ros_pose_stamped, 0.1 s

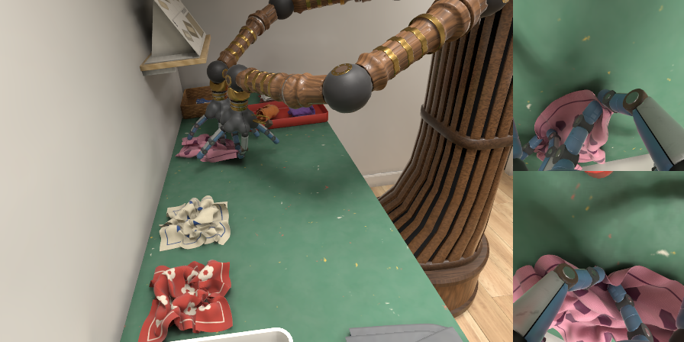R 817 -143 20, 7 -2 -100, 2 100 -2, 16, tips 0 -1 175, 140 0 161, -1 34 179, -140 0 161. L 751 55 54, 12 -10 -99, -29 95 -13, 0, tips 0 12 180, 146 0 157, 0 -5 172, -146 0 157. Base. Camera 707 1157 644, -1 -85 -52, -99 7 -10
right_pose: {position: {x: 0.8170, y: -0.1433, z: 0.0196}, orientation: {x: 0.012, y: 0.999, z: -0.011, w: 0.037}}
right_gripper: {position: 0.0156}
right_thumb: {thumb_x: 0.0000, thumb_y: -0.0015, thumb_z: 0.1748}
right_index: {index_x: 0.1400, index_y: 0.0000, index_z: 0.1605}
right_middle: {middle_x: -0.0007, middle_y: 0.0338, middle_z: 0.1794}
right_ring: {ring_x: -0.1397, ring_y: -0.0004, ring_z: 0.1610}
left_pose: {position: {x: 0.7513, y: 0.0548, z: 0.0538}, orientation: {x: -0.151, y: 0.986, z: -0.057, w: 0.050}}
left_gripper: {position: 0.0000}
left_thumb: {thumb_x: 0.0000, thumb_y: 0.0119, thumb_z: 0.1799}
left_index: {index_x: 0.1458, index_y: 0.0002, index_z: 0.1574}
left_middle: {middle_x: 0.0003, middle_y: -0.0047, middle_z: 0.1717}
left_ring: {ring_x: -0.1459, ring_y: -0.0001, ring_z: 0.1573}
base: {forward: 0.0000, left: 0.0000, turn_left: 0.000}

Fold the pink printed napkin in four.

right_pose: {position: {x: 0.8163, y: -0.1461, z: 0.0150}, orientation: {x: 0.012, y: 0.999, z: -0.016, w: 0.037}}
right_gripper: {position: 0.0272}
right_thumb: {thumb_x: 0.0000, thumb_y: -0.0115, thumb_z: 0.1788}
right_index: {index_x: 0.1402, index_y: 0.0000, index_z: 0.1603}
right_middle: {middle_x: 0.0033, middle_y: 0.0368, middle_z: 0.1784}
right_ring: {ring_x: -0.1400, ring_y: -0.0004, ring_z: 0.1608}
left_pose: {position: {x: 0.7517, y: 0.0545, z: 0.0537}, orientation: {x: -0.151, y: 0.986, z: -0.057, w: 0.050}}
left_thumb: {thumb_x: 0.0000, thumb_y: 0.0031, thumb_z: 0.1751}
left_middle: {middle_x: 0.0003, middle_y: 0.0080, middle_z: 0.1625}
